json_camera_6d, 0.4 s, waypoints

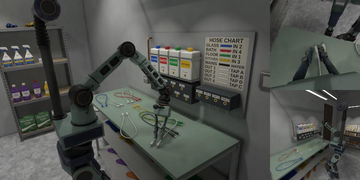R 144 278 1135, -17 97 -14, -89 -10 44, 22. Base. Camera 700, -6 -95 -32
{"arm": {"position": [0.144, 0.278, 1.135], "rotation": [-0.416, -0.201, -0.887, -0.892, -0.097, 0.441], "gripper": 0.022}, "base": [0.000, 0.000, 0.000]}

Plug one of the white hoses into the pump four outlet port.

{"arm": {"position": [0.144, 0.309, 1.147], "rotation": [-0.390, -0.199, -0.899, -0.907, -0.082, 0.412], "gripper": 0.022}, "base": [0.000, 0.000, 0.000]}
